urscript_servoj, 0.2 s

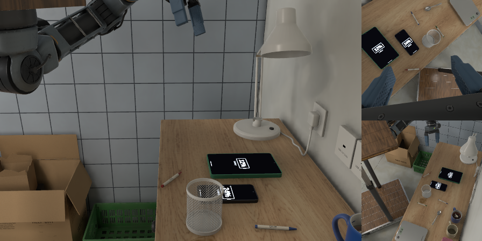R joints -25 99 53 110 57 90 -27, 640 -275 418, -19 -48 -85, -91 -24 34, 94. Torso joints 247. Camera -7 -845 521, 68 63 -38, 68 -73 0
servoj([-0.4290, 1.7365, 0.9190, 1.9256, 0.9965, 1.5688, -0.4736])
rq_move(0)
set_torso([0.247])

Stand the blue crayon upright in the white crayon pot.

servoj([-0.4171, 1.7413, 0.9557, 1.9629, 1.0453, 1.5289, -0.5131])
rq_move(38)
